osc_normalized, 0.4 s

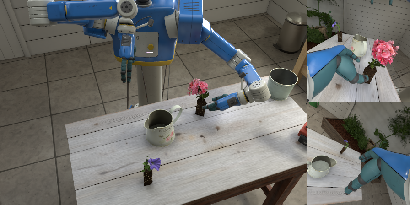R 443 6 339, 0 0 -100, 100 0 0, 96, tips 15 -12 123, 21 106 124, 4 106 125. L 357 340 107, -49 -59 -64, -77 64 0, 35, tips 15 -13 124, 15 -81 125, 6 -44 74. Base. Camera 1280 200 1031, -69 -9 -71, -12 99 0

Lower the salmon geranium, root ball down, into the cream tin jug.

[0.000, 0.000, 0.000, 0.000, 0.000, 0.000, -1.00, 0.000, 0.000, 0.000, 0.000, 0.000, 0.000, 0.000, 0.000, 0.000, -0.141, -0.166, -0.050, -0.001, 0.000, -0.006, 0.42, -0.006, -0.026, 0.000, -0.003, 0.026, 0.003, 0.000, 0.000, 0.000, 0.000, 0.000, 0.000]
